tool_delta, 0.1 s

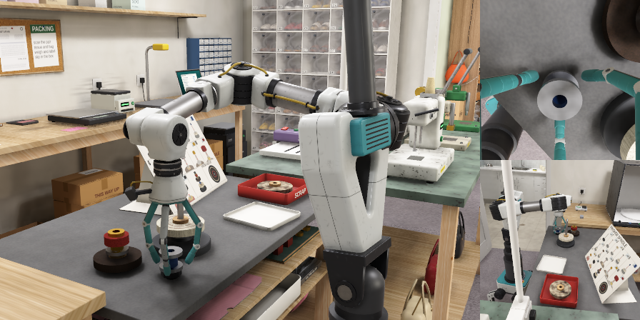R -153 484 1061, 0 100 0, 6 0 100, 66, tips 0 -39 199, 34 20 199, -34 20 200. Base. Camera 519, 0 23 97, 100 0 0

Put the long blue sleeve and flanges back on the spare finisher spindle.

R501500507500500500499t500500500i500500500m500500500 B500500500
